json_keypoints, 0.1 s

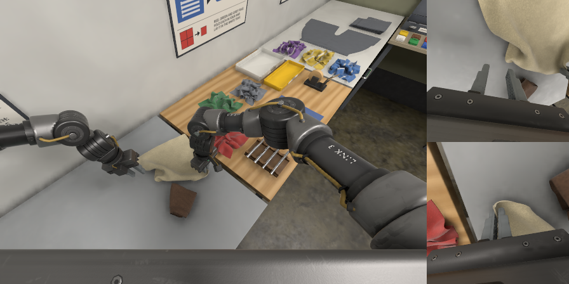R 482 36 855, 0 0 -100, -79 61 0, 4. L 437 299 916, 5 -25 -97, 19 -95 25, 33. Base. Head 0 54. Camera 123 0 1559, 58 0 -81, 0 -100 0
{"right": {"points": [482.9, 36.4, 975.2, 492.0, 28.7, 855.1, 472.8, 43.5, 855.2]}, "left": {"points": [430.9, 328.8, 1031.9, 441.8, 273.9, 922.5, 431.4, 324.2, 909.1]}, "base": [0.0, 0.0, 0.000], "head": [0.001, 0.950]}

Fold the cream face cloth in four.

{"right": {"points": [482.1, 46.6, 975.0, 489.6, 40.3, 855.0, 473.5, 52.3, 855.0]}, "left": {"points": [428.8, 330.0, 1031.7, 440.1, 275.2, 922.3, 429.4, 325.4, 908.9]}, "base": [0.0, 0.0, -0.017], "head": [0.002, 0.949]}
